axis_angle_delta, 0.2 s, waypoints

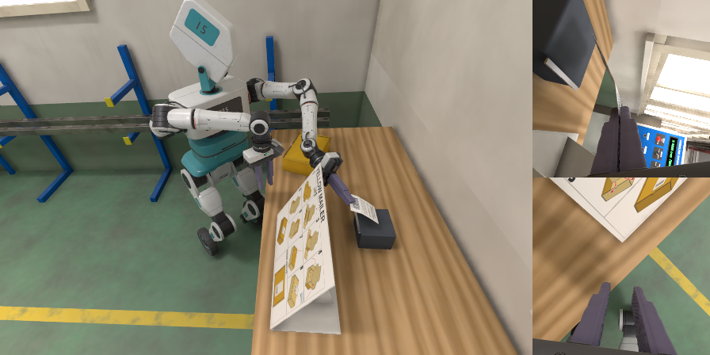R 521 -74 132, -1 0 -100, -11 -99 0, 30. L 806 49 169, 95 -26 -19, 26 27 93, 0. Base. Camera 1146 -514 820, -62 44 -65, 63 78 -7

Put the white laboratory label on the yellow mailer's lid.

right position: 0.0 0.0 0.0
left position: -0.1 0.1 0.0; gripper: 0.0
base: 0.0 0.0 0.0
